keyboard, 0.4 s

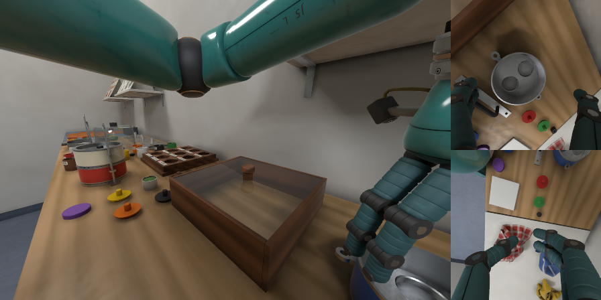R 336 -53 -179, 0 100 -1, 53 1 85, 24, tips 0 -21 145, 12 20 146, -12 20 147. L 214 114 114, 25 97 6, 97 -25 1, 126, tips 0 85 139, 12 -84 141, -12 -84 141. Base. Head 46 14. Camera 230, 0 25 97, 100 0 0

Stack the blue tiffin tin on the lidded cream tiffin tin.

L> d4 f33 s4 k1 j6
